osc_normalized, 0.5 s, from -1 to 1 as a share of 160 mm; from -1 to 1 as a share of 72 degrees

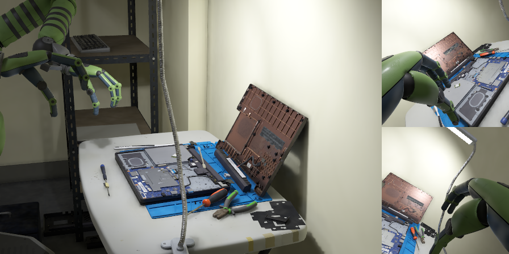R 379 -550 300, 64 0 -77, 77 0 64, 74, tips 15 -4 144, 23 85 144, 6 85 144. L 492 -177 168, 34 -25 -91, -81 42 -42, 50, tips 15 -8 146, 23 -73 144, 6 -73 143. Camera 354 -1687 597, 25 92 -31, 97 -26 0

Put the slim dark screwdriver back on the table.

[0.000, 0.002, 0.001, 0.000, 0.000, 0.000, -0.27, 0.000, 0.000, 0.000, 0.000, 0.000, 0.000, 0.000, 0.000, 0.000, 0.028, 0.193, 0.108, -0.028, -0.068, -0.081, 0.15, 0.000, 0.000, 0.000, 0.000, 0.000, 0.000, 0.000, 0.000, 0.000]
